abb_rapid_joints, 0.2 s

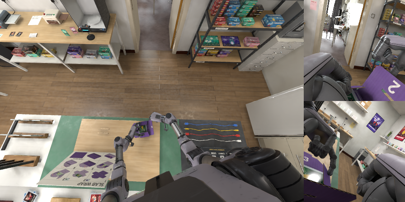R joints -9 -4 75 68 -47 -97, 356 -65 78, 25 33 -91, 54 73 41, 8, tips 16 18 108, 22 42 64, 5 40 64, -11 38 59, -27 36 54. L joints -5 0 56 90 -52 -64, 300 35 64, -11 -79 -60, -95 26 -16, 27, tips 15 1 124, 22 -42 64, 5 -40 64, -16 -102 122, -27 -36 54. Torso joints 760. Base. Camera 210 -19 1026, 31 -12 -94, -36 -93 0
T_ROB_R: MoveAbsJ [-9.0,-3.7,75.4,67.8,-46.8,-96.5], vmax, fine, tool0;
T_ROB_R: g_MoveTo 8.5;
T_ROB_R: Set_thumb [15.6,17.7,108.2];
T_ROB_R: Set_index [21.7,42.0,63.8];
T_ROB_R: Set_middle [5.0,40.3,63.7];
T_ROB_R: Set_ring [-11.3,37.8,58.5];
T_ROB_R: Set_little [-26.9,36.4,54.2];
T_ROB_L: MoveAbsJ [-4.5,0.2,56.0,90.3,-52.2,-63.7], vmax, fine, tool0;
T_ROB_L: g_MoveTo 27.1;
T_ROB_L: Set_thumb [15.1,1.2,124.1];
T_ROB_L: Set_index [21.6,-41.7,63.9];
T_ROB_L: Set_middle [5.0,-40.0,63.7];
T_ROB_L: Set_ring [-15.7,-101.7,122.2];
T_ROB_L: Set_little [-26.9,-36.4,54.4];
Set_torso [760.4];
Set_base [0.0,0.0,0.0];

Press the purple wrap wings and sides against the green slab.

T_ROB_R: g_MoveTo 8.0;
T_ROB_R: Set_thumb [14.9,17.8,107.9];
T_ROB_R: Set_index [21.7,42.0,64.0];
T_ROB_R: Set_middle [5.0,40.3,63.4];
T_ROB_R: Set_ring [-10.8,37.2,59.0];
T_ROB_R: Set_little [-27.1,35.9,54.5];
T_ROB_L: g_MoveTo 27.0;
T_ROB_L: Set_thumb [15.0,0.7,124.1];
T_ROB_L: Set_index [21.2,-41.8,64.1];
T_ROB_L: Set_middle [5.0,-40.0,63.6];
T_ROB_L: Set_ring [-15.2,-95.7,121.6];
T_ROB_L: Set_little [-27.2,-36.4,54.3];
Set_base [-0.1,0.1,0.0];
